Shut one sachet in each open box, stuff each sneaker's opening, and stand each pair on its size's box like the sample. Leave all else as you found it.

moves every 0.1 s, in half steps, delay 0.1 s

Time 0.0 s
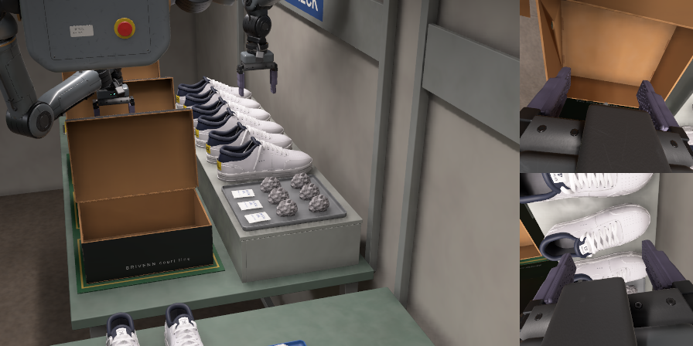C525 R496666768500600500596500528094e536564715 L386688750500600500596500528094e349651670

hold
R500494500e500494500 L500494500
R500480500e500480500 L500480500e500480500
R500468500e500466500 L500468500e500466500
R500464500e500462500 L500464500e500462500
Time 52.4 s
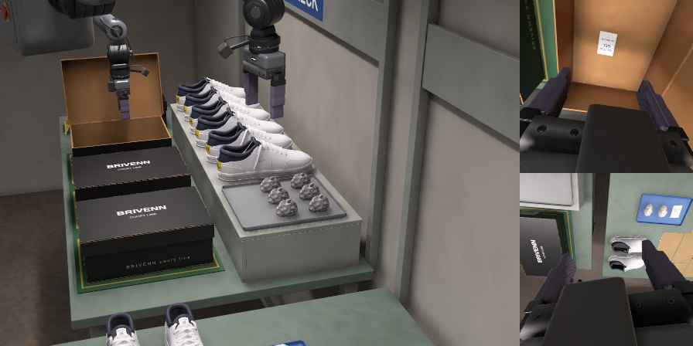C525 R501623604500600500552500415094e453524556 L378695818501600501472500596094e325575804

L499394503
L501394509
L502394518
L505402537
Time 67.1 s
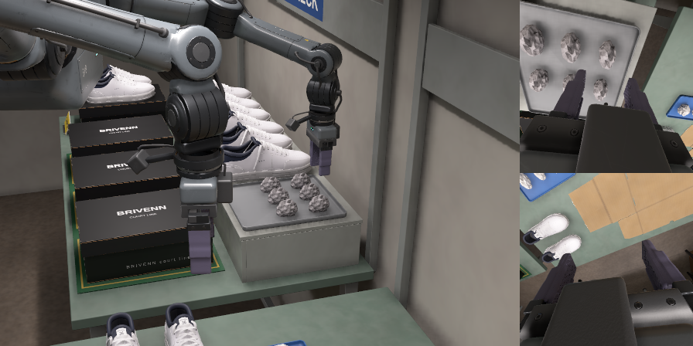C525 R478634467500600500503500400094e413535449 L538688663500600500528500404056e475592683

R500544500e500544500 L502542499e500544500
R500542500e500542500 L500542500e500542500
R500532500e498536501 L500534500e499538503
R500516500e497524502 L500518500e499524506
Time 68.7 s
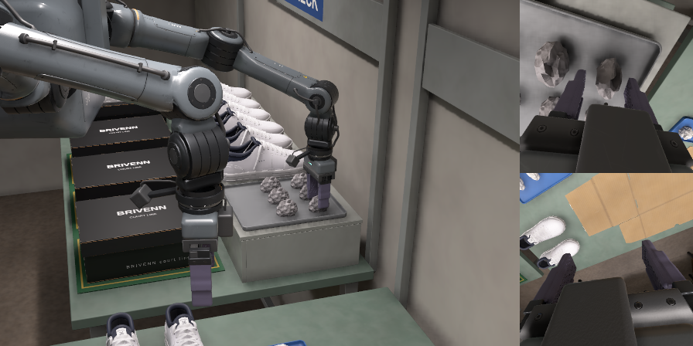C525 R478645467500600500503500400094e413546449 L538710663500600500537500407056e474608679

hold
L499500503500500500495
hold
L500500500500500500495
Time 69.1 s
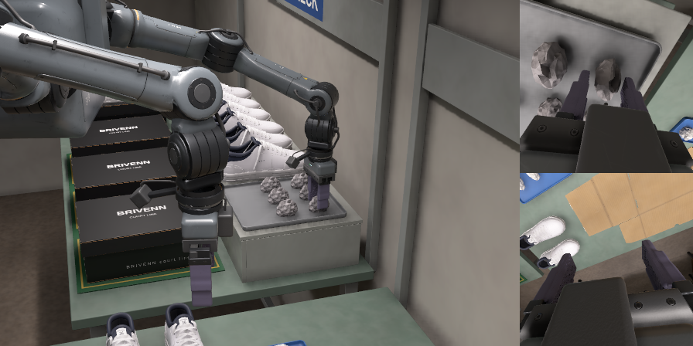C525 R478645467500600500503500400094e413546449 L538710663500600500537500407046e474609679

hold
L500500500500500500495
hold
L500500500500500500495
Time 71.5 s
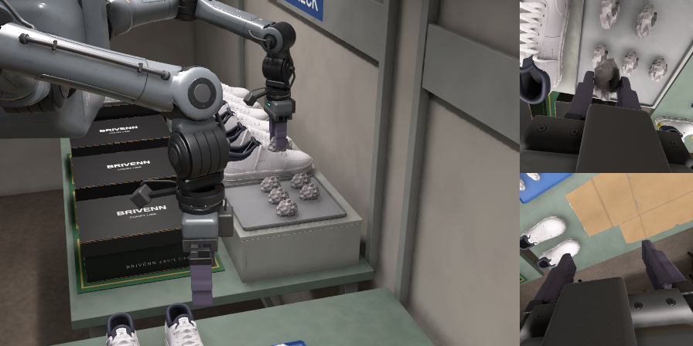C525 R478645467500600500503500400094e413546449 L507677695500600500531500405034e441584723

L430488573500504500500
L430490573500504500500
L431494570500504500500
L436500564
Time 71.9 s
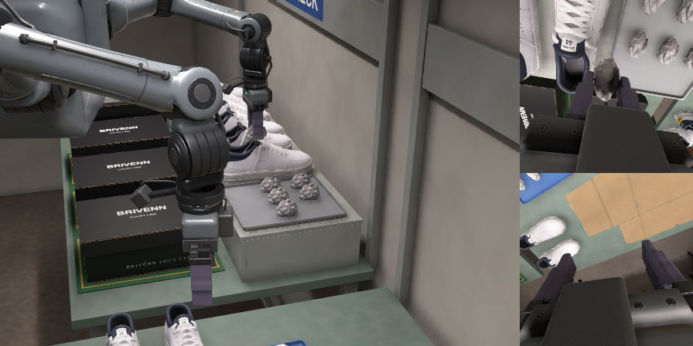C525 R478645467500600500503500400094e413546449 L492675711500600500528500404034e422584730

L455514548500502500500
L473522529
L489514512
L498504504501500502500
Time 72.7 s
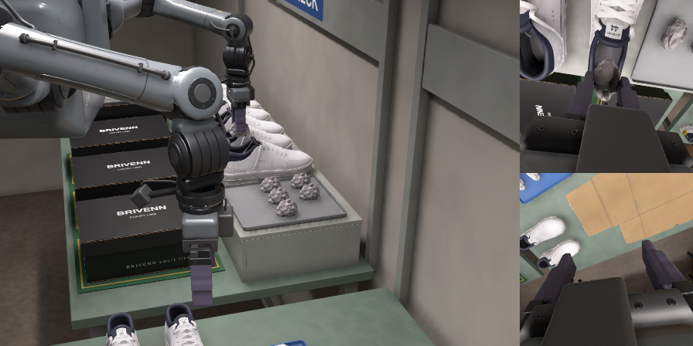C525 R478645467500600500503500400094e413546450 L483678720500600500527500404034e416585732

L497556499500502500500
L498554501
L500544500
L500532500499500498510
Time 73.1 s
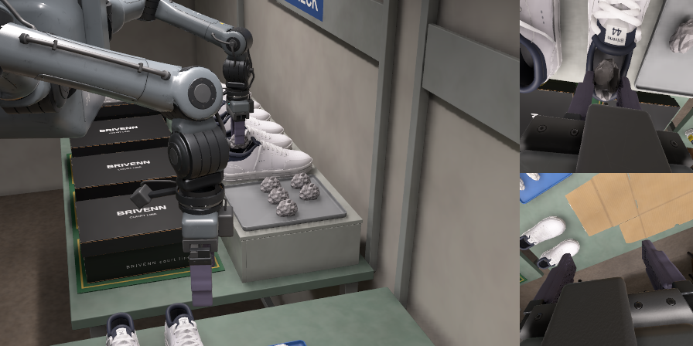C525 R478645467500600500503500400094e413546450 L482690720499600500526500403034e419587731

L500518500
L500508500
L502502499
hold
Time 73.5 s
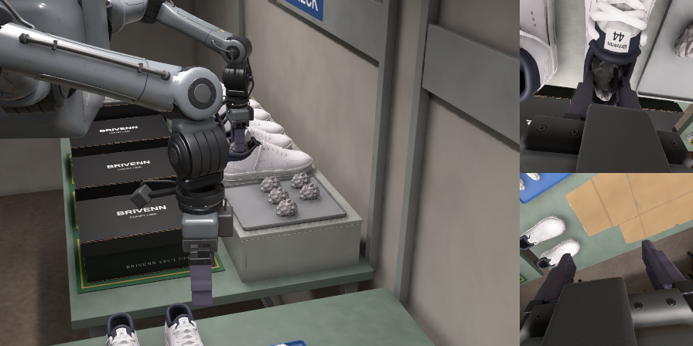C525 R478645467500600500503500400094e413546450 L482694720500600500526500403044e419588731

hold
hold
L500500500
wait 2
L502474496500500500512
L508450486e498482504
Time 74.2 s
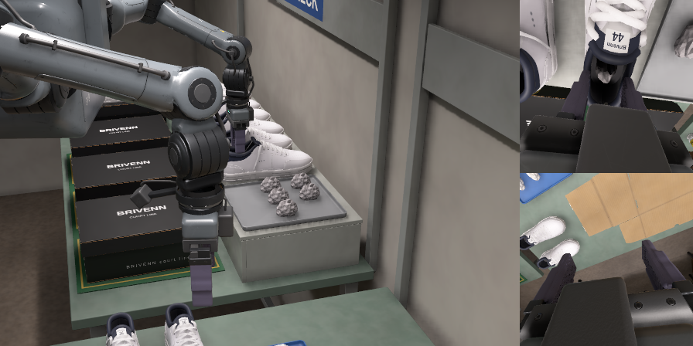C525 R478645467500600500503500400094e413546449 L482692719500600500526500403044e419588731

L520446461
L535456435
L541474419
L545490414
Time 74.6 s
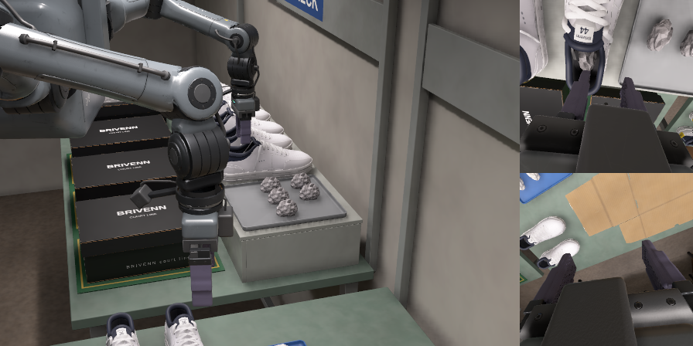C525 R478645467500600500503500400094e413546450 L489682707500600500526500403044e425585730

L546502412
L547506411500498500500
L549506412
L549506412e578502455
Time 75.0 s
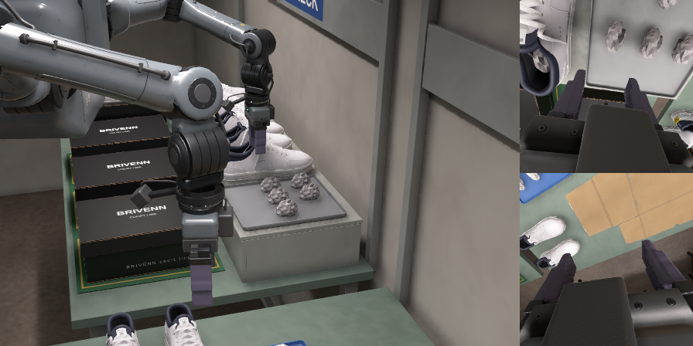C525 R478645467500600500503500400094e413546450 L500683687500600500526500404056e442586722

L546508412e571502452
L547510413500498500500e568506447
L545516414e568512443
Re498502501 L545526417e563516439
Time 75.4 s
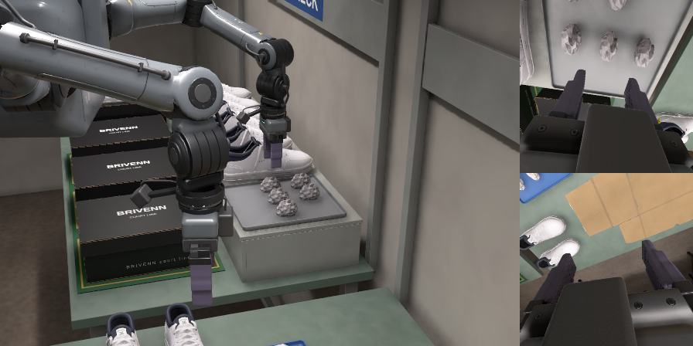C525 R479645467500600500503500400094e413546450 L510685668500600500527500404056e458588710

L534542431
L529554446
L514558470
L505542490
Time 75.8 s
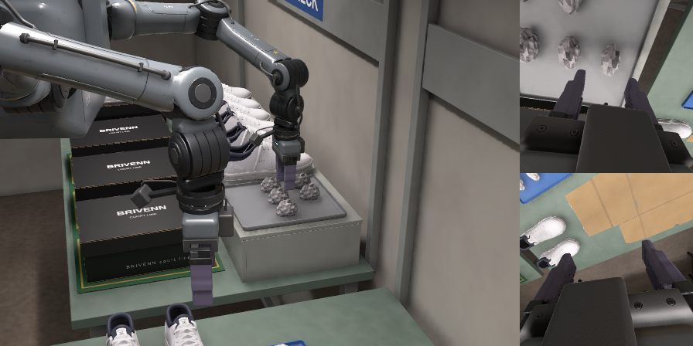C525 R478645467500600500503500400094e413546450 L516696656499600500527500404056e467594699

L502522499
hold
L500500500
hold
L501504502500498500500
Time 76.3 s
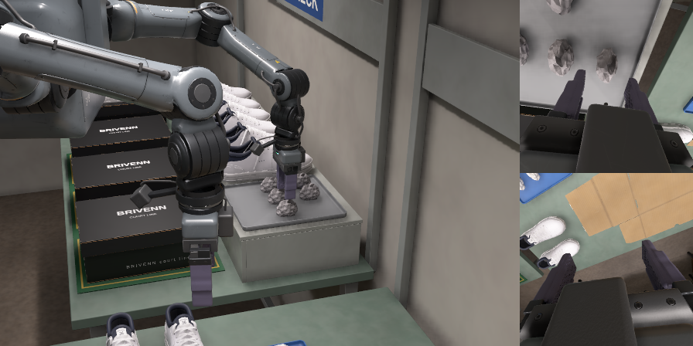C525 R478645467500600500503500400094e413546450 L516699656500600500527500404056e467596698

L499524503500492500500
L498544501500486500500
L497548499500488500500
L498540501500494500495
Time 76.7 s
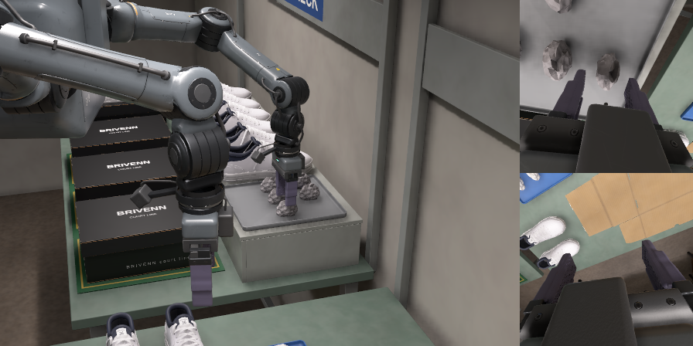C525 R478645467500600500503500400094e413546450 L516707656500600500535500406056e467601697

L500526500e501506494
L500512500
hold
L500500500500500500495
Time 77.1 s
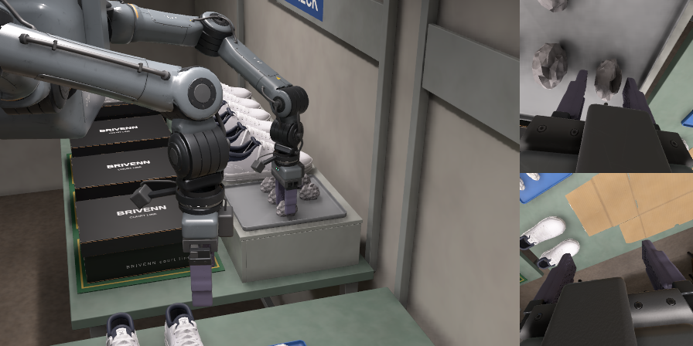C525 R478645467500600500503500400094e413546450 L516710656500600500535500407051e468602696

hold
L500500500500500500495
hold
L500500500500500500495
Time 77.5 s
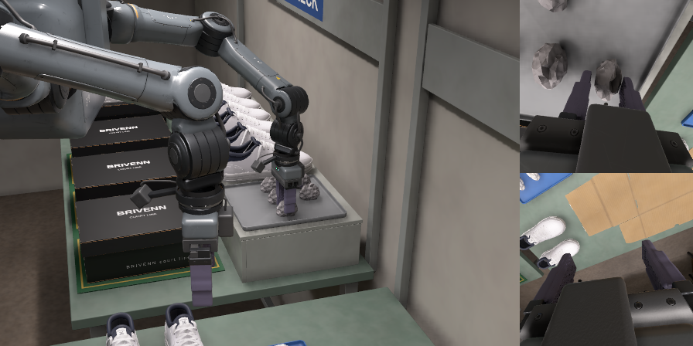C525 R478645467500600500503500400094e413546450 L516710656500600500535500406041e468602696

hold
L500500500500500500495
hold
L500494500
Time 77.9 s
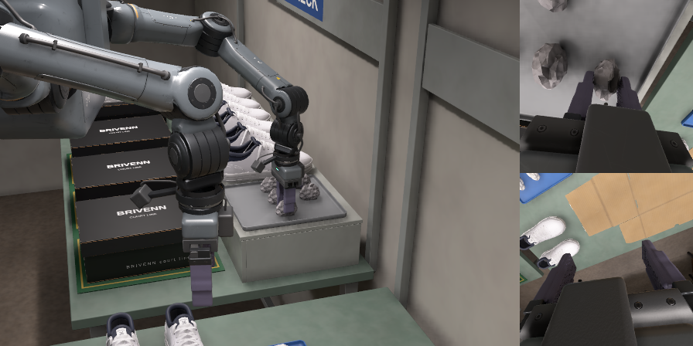C525 R478645467500600500503500400094e413546450 L516710656500600500535500406034e468602696

L500470500
L501444502499500498495
L501420502
L498404504
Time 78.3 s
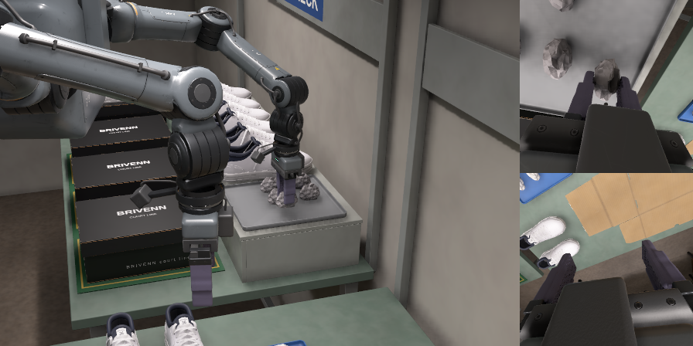C525 R478645467500600500503500400094e413546450 L516699656501600500535499406034e466596700

L494400513e487446527
L487404527e480446532
L477420550501502502500
L469438567e452456552
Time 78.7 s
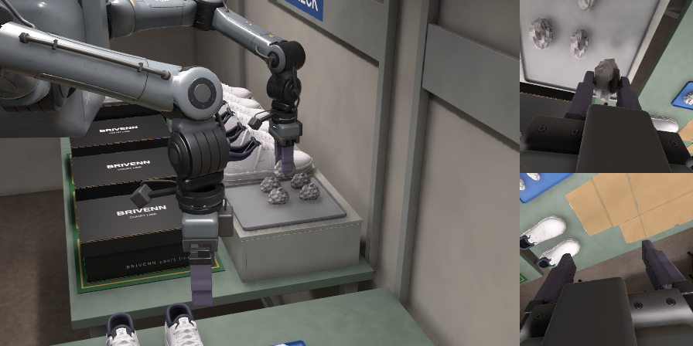C525 R479644467500600500503500400094e413545449 L513678662501600500535500406034e461585708

L460462582e441462556
L458480591e432480557
L457494593500502500500e427496553
L455500593501504502500e429500548
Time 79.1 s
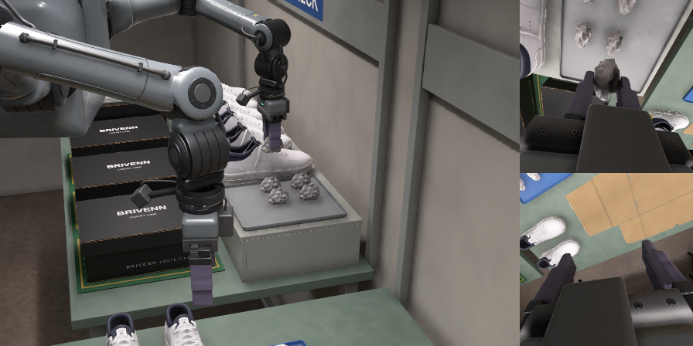C525 R478645467500600500503500400094e413546450 L504673682501600500534500406034e446581720

L456500594e430498540
L456500594
L456500594500502500500
L457502593
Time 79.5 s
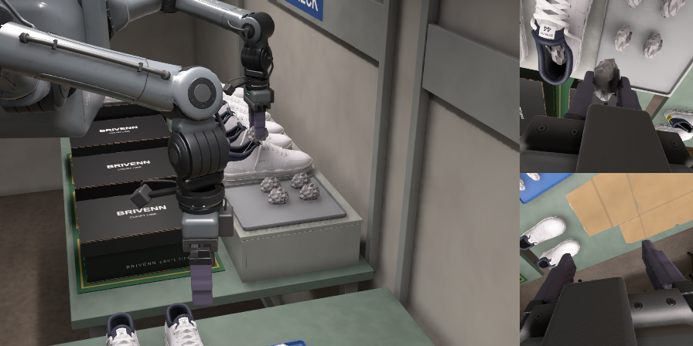C525 R478645467500600500503500400094e413545449 L494673702500600500532500405034e430581728

L457500593500502500500
L456500594
L456500594
L456502594501502502500
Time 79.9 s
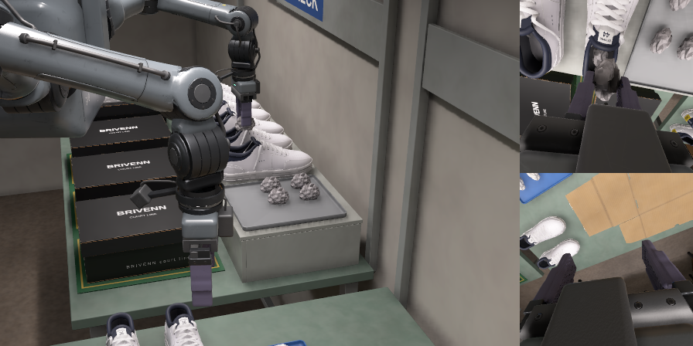C525 R478645467500600500503500400094e413545449 L484673723500600499531499405034e415583732

L456502594
L456502592502502499500
L459508588502502499500
L462514581500502500500
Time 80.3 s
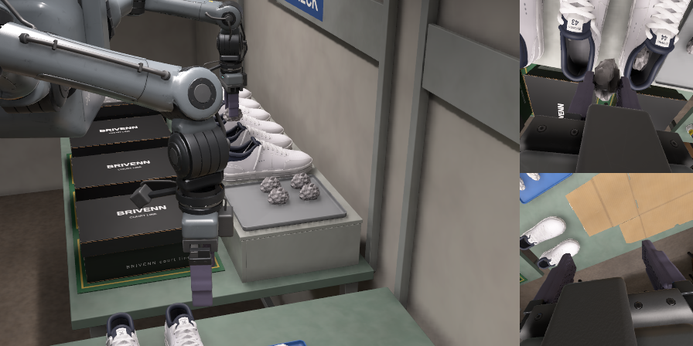C525 R478645467500600500503500400094e413545449 L475674744500600500529500404034e406584733

L474522559
L485526536
L494518513
hold
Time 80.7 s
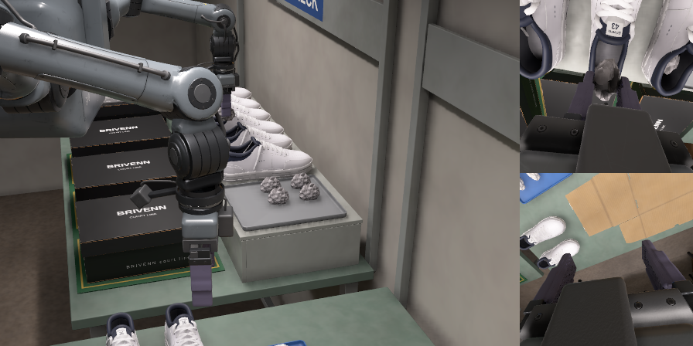C525 R478645467500600500503500400094e413545449 L471678753500600499529499404034e405585733

L500500500
hold
L500502500
L502522499
L502542499
L502554499
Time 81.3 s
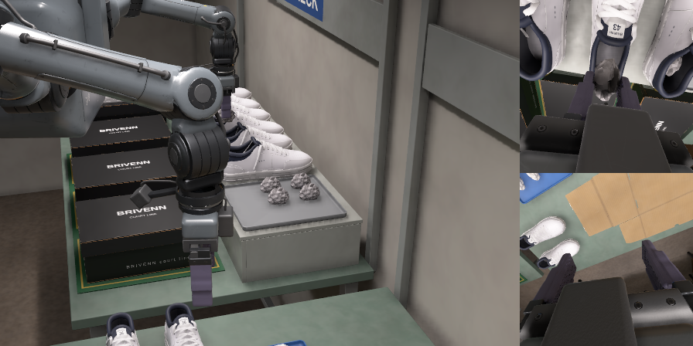C525 R478645467500600500503500400094e413545449 L471682753500600500529500404034e407585733

L502554499500498500500
L500544500
L500530500502500499510
L500518500
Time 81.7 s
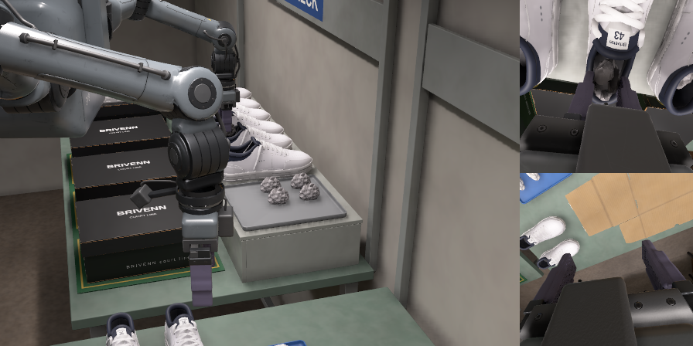C525 R478645467500600500503500400094e413545450 L471692753500600500530500405034e410587733

L500508500
hold
L500500500
hold
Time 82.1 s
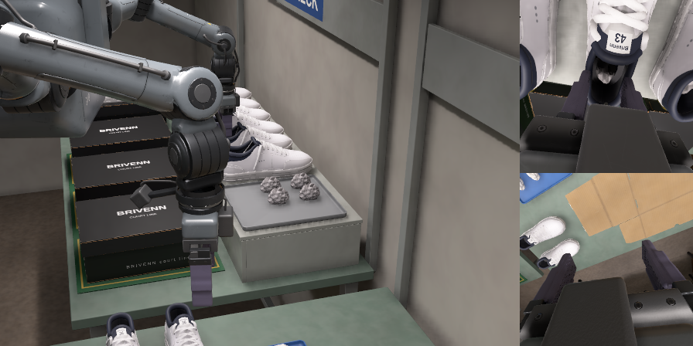C525 R478645467500600500503500400094e413545449 L471694752500600500530500405044e410587733

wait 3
L504474495500500500512
L511448488
L529442467500498500500
L547450444498496501500
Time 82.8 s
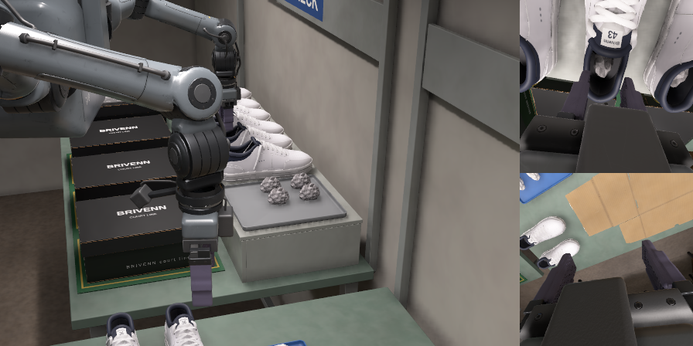C525 R478645467500600500503500400094e413545449 L474685749500600500530500405045e409585733

L562466430500494500500
L566484425500494500500e554492492
L566494420500494500500e564492488
L568498421500494500500e567492483
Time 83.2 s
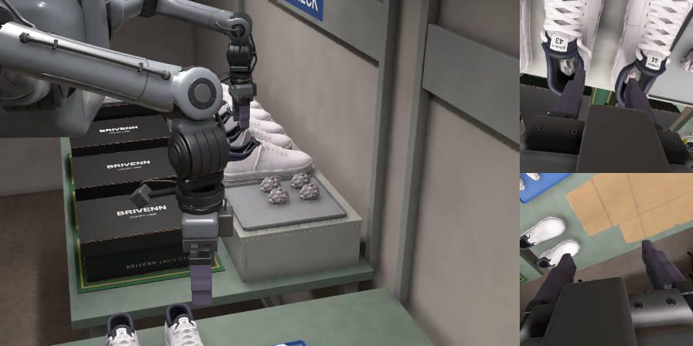C525 R478644467500600500503500400094e413545449 L488680733500600500535500406056e420584731

L568500421498494501500
L567500422498494501500
L567500422500494500500
L567500422500494500500
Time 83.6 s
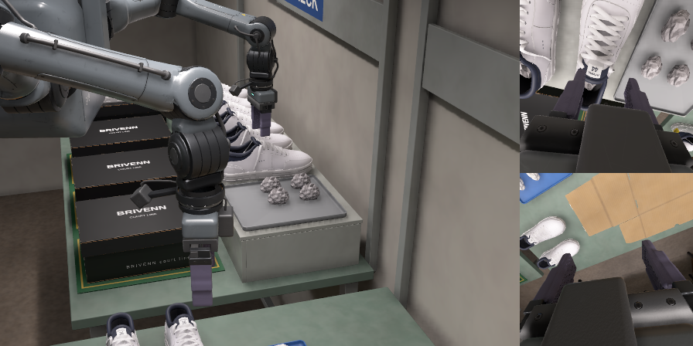C525 R478645467500600500503500400094e413545450 L503680715500600500539500408056e436584725

L567500422500494500500
L567500422499494498500
L567502422499494498500e571500452
L565506423500494500500e571502443
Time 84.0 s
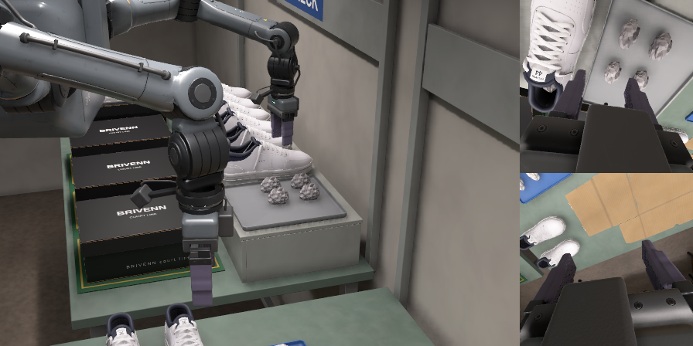C525 R478645467500600500503500400094e413545450 L518681698500600500543500410056e452585716

L566518425500496500500e571510436
L559536429500496500500
L546558445500496500500
L531572464
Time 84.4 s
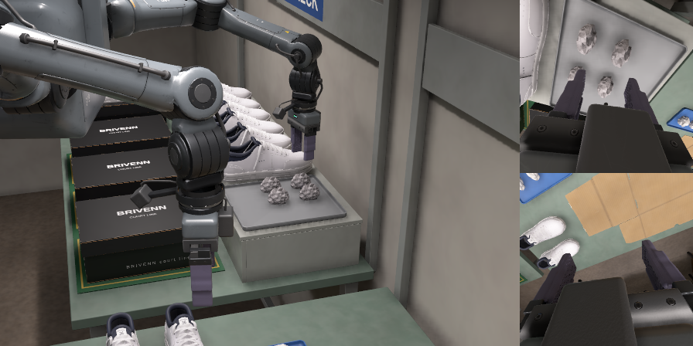C525 R479644467500600500503500400094e413546450 L531688683499600500546500411056e466589701

L515566483
L506548494501500497500
L502524499
L500506500
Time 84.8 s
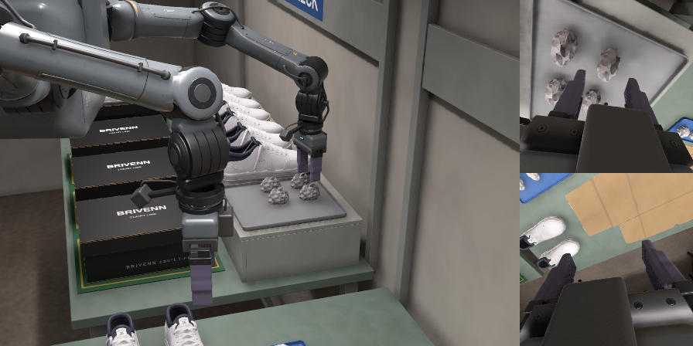C525 R478645467500600500503500400094e413546450 L533699680500600500547500412056e469596696

hold
hold
L500508500500506500500
L501518502500514500500
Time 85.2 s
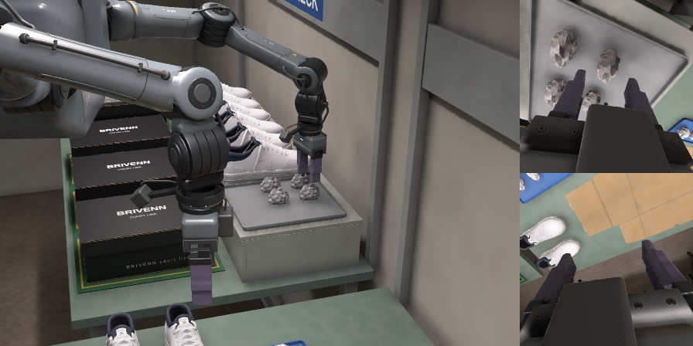C525 R478645467500600500503500400094e413546450 L533700681500600500545500411056e469596696

L500532500500518500500
L500542500500518500500
L500540500500512500500
L500530500500504500495
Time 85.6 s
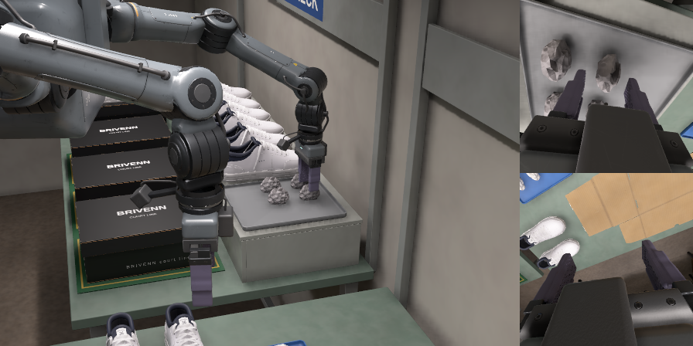C525 R478645467500600500503500400094e413546450 L533708681500600500534500406056e470600693

L502518499
L502510499
L500504500500500500495
hold
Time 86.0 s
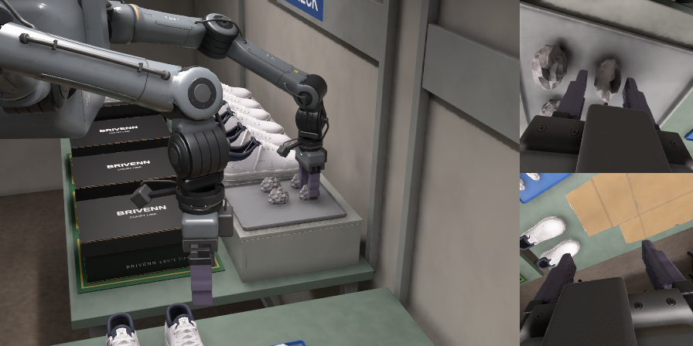C525 R478645467500600500503500400094e413546450 L533710681500600500534500406046e471602691

L500500500500500500495
hold
L500498500500500500495
hold
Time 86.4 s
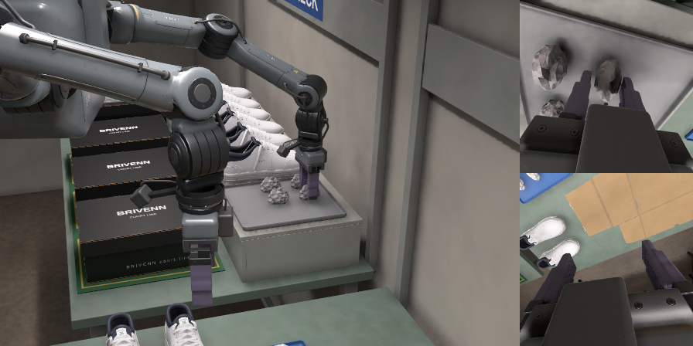C525 R478645467500600500503500400094e413546450 L533710681500600500534500406036e471602691

L501500502500500500495
hold
hold
L500470500e496474512
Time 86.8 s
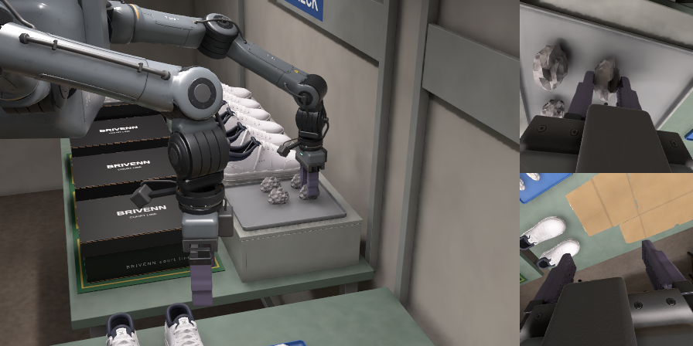C525 R478645467500600500503500400094e413546450 L533710681500600500534500406034e471602691

L500436500500500500496
L501410502
L495398503
L487394517
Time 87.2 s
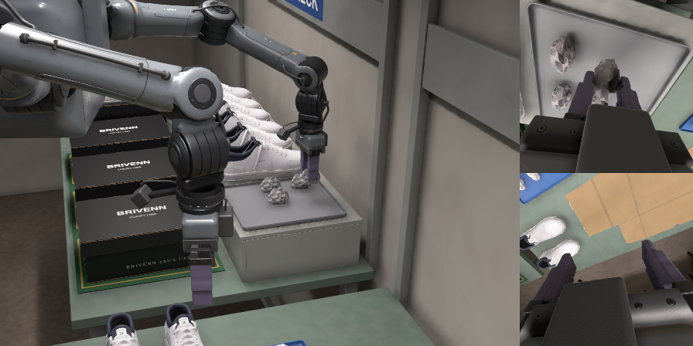C525 R478645467500600500503500400094e413545449 L532692681500600500534500406034e468591698

L478402533e467442545
L462422552500502500500
L451444572e446458556
Re499500498 L442468584e440466555
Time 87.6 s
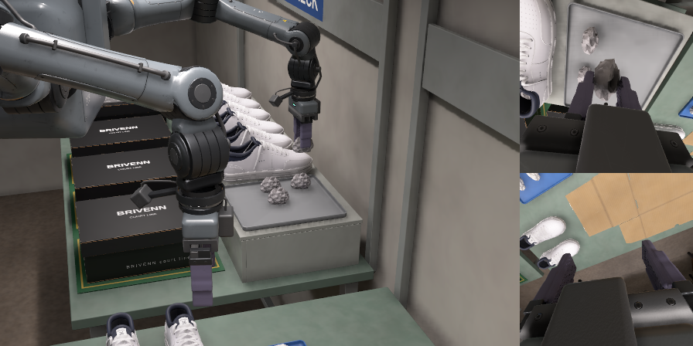C525 R478644467500600500503500400094e413545449 L525674692501600500533500406034e458580710

L442486587500502500500
L434500590
L439498591500502500500
L439500591
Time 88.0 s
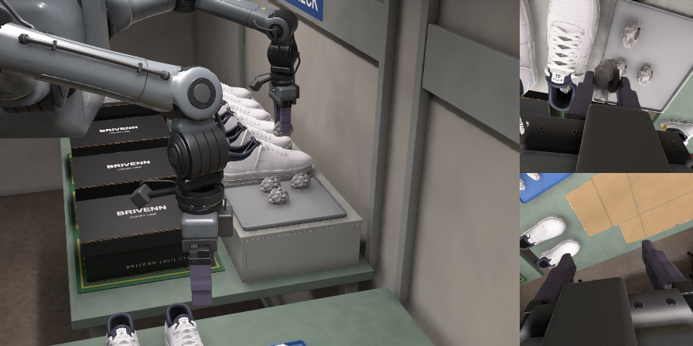C525 R479644467500600500503500400094e413546449 L511673712501600500532500405034e443579722

L438500592501502502500
L439502591
L438502589500502500500
L436500590500502500500
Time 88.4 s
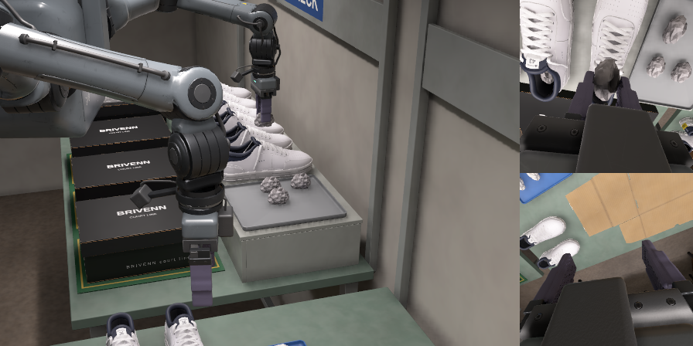C525 R478645467500600500503500400094e413546449 L498673732500600500530500405034e428580729

L439500591
L441500590500502500500
L438500589
L438500592501502502500
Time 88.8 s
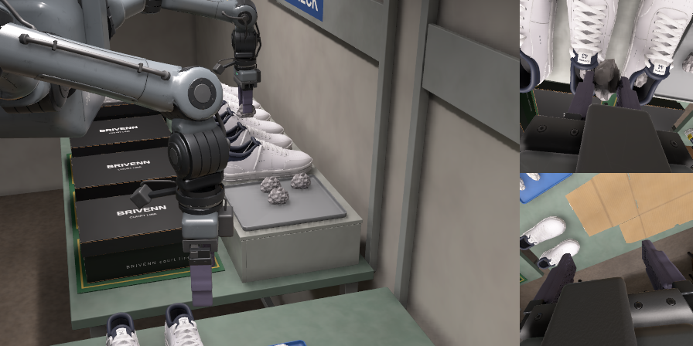C525 R478645467500600500503500400094e413546449 L484673752500600499529499404034e417582732

L439500591
L438500589502502499500
L438502589502502499500
L440506588
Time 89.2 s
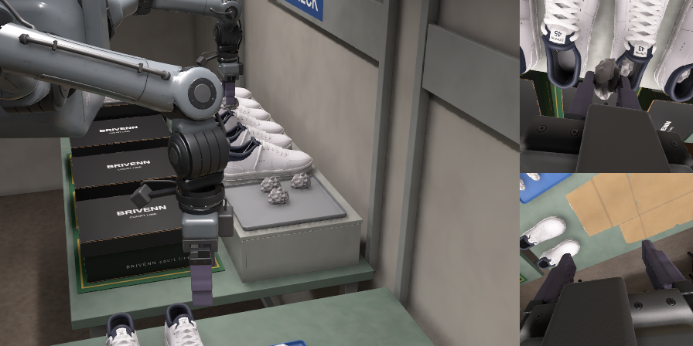C525 R478645467500600500503500400094e413546449 L470673772500600500527500404033e412583733

L447512581501502502500
L459520559
L476524537
L489516516
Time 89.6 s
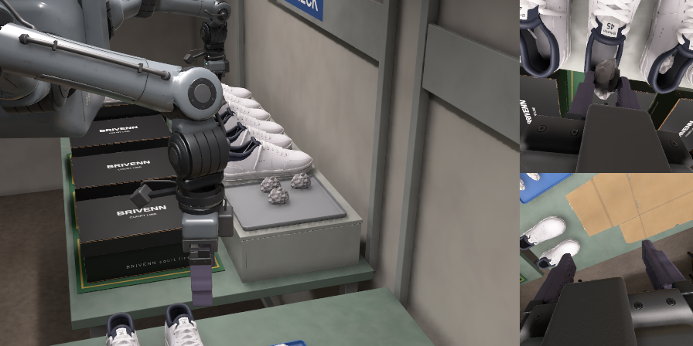C525 R478645467500600500503500400094e413546449 L461677785500600500526500404033e416585732

hold
hold
hold
L501522497500506500500
L501546497500510500500
